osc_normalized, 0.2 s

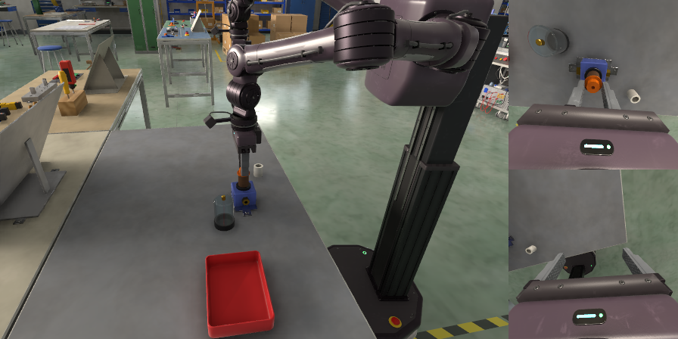R 553 -268 1125, 0 0 -100, 0 -100 0, 110. L 531 189 973, 0 0 -100, 17 -99 0, 32. Camera 523 923 1400, -3 -86 -51, -100 2 2

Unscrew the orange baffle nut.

[0.002, 0.000, -0.001, 0.000, 0.000, 0.000, -1.00, 0.003, 0.002, 0.001, 0.000, 0.001, -0.698, 0.43]
